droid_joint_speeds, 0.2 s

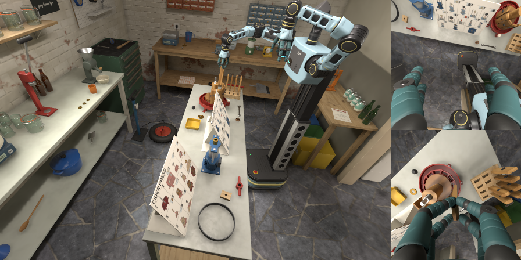R joints 104 39 -111 74 -76 81 -13, 570 -253 345, 1 0 -100, -71 -70 -1, 0, tips 19 -6 129, 19 7 129, -19 12 131, -19 -11 131. L joints -4 140 35 97 -35 102 -58, 368 258 645, 0 0 -100, 0 -100 0, 112, tips 19 66 131, 19 -66 131, -19 -66 131, -19 66 131. Torso joints 923. Base. Camera 875 1337 1022, -5 -75 -66, -100 2 6

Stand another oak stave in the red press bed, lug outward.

[-0.26, -0.11, -0.21, -0.05, -0.05, -0.42, 0.04, 1.00, 0.000, 0.000, 0.000, 0.000, 0.000, 0.000, 0.000, 0.000, 0.000, 0.000, 0.000, 0.000, 0.02, -0.01, 0.00, 0.02, 0.00, 0.00, 0.01, 0.00, 0.000, 0.000, 0.000, 0.000, 0.000, 0.000, 0.000, 0.000, 0.000, 0.000, 0.000, 0.000, 0.001, 0.000, 0.000, 0.00]
